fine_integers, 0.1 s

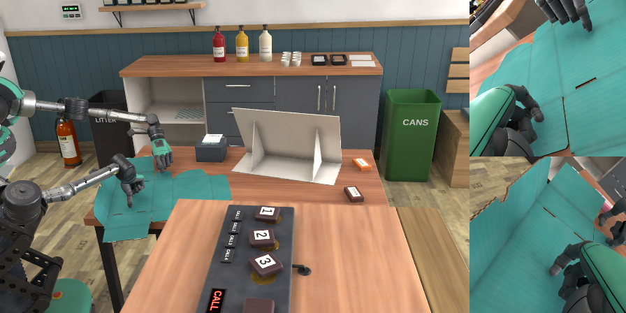R 505 -45 12, 2 0 -100, 4 100 0, 42, tips 15 8 118, 15 86 119, 6 44 74, -10 40 66, -22 39 60. L 612 169 6, 3 -14 -99, -20 97 -14, 29, tips 16 -17 107, 16 -77 107, 6 -44 74, -10 -40 66, -22 -39 59. Base. Camera 719 -1450 814, 11 90 -43, 99 -15 -5
50484,-4492,1165,689,31258,23,4171,1508,823,11793,1507,8637,11927,596,4353,7412,-982,4003,6630,-2160,3946,5973,61186,16882,571,-3160,30998,-2213,2868,1602,-1673,10661,1600,-7718,10747,602,-4364,7410,-984,-4024,6606,-2161,-3888,5943,0,0,0

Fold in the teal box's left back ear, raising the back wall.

50292,-4874,-980,615,31418,-326,3988,1418,828,11814,1574,8308,12141,597,4335,7478,-988,4080,6637,-2128,3970,5992,61385,16875,220,-3165,31034,-2211,2860,1610,-1643,10634,1594,-7721,10750,604,-4365,7419,-986,-4026,6614,-2142,-3888,5949,-4,-14,-4
